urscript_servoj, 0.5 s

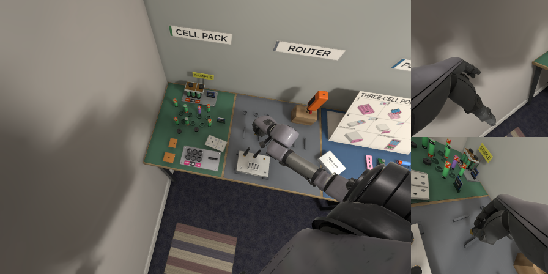R joints -26 26 89 0 -29 36, 316 -471 74, 1 -4 -100, 95 -31 3, 7, tips 15 36 123, 21 57 125, 5 59 125, -12 43 56, -28 40 50. L joints -63 8 141 -15 -35 49, 196 293 269, 22 -20 -96, -89 -45 -11, 96, tips 15 12 123, 26 -105 124, 5 -106 125, -16 -106 122, -40 -102 103. Torso joints 675. Base. Camera 202 -37 960, 27 -24 -93, -66 -75 0
servoj([-0.4496, 0.4549, 1.5593, 0.0036, -0.5143, 0.6299]) # right
rq_move(237) # right
set_thumb([0.015, 0.036, 0.123]) # right
set_index([0.021, 0.057, 0.125]) # right
set_middle([0.005, 0.059, 0.125]) # right
set_ring([-0.012, 0.043, 0.056]) # right
set_little([-0.028, 0.040, 0.050]) # right
servoj([-1.1017, 0.1388, 2.4646, -0.2693, -0.6055, 0.8582]) # left
rq_move(0) # left
set_thumb([0.015, 0.012, 0.123]) # left
set_index([0.026, -0.105, 0.124]) # left
set_middle([0.005, -0.106, 0.125]) # left
set_ring([-0.016, -0.106, 0.122]) # left
set_little([-0.040, -0.102, 0.103]) # left
set_torso([0.675])
set_base([0.000, 0.000, 0.0000])

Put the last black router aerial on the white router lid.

servoj([-0.7560, 0.4339, 1.7363, -0.1643, -0.3549, 0.6768]) # right
rq_move(255) # right
set_thumb([0.018, 0.060, 0.113]) # right
set_index([0.020, 0.042, 0.119]) # right
set_middle([0.005, 0.047, 0.119]) # right
set_little([-0.027, 0.039, 0.051]) # right
servoj([-1.1006, 0.1373, 2.4646, -0.2696, -0.6056, 0.8569]) # left
